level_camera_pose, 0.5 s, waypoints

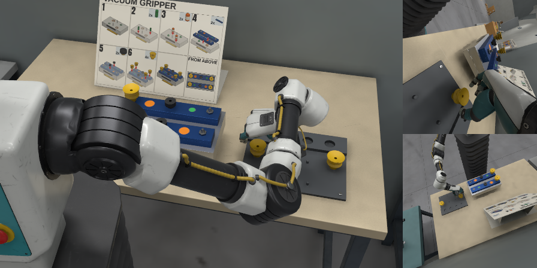R 149 874 916, 4 90 43, -100 0 9, 39, tips 15 10 124, 15 83 125, 7 43 74, -10 40 66, -21 39 60. Base. Camera 938, 0 68 73, 100 1 0
R537718479504590543400500509039t500500500i500500500m500500500r500500500l500500500 B500500500

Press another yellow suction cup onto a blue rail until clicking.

R537724479504590543400500509026t500508500i500490500
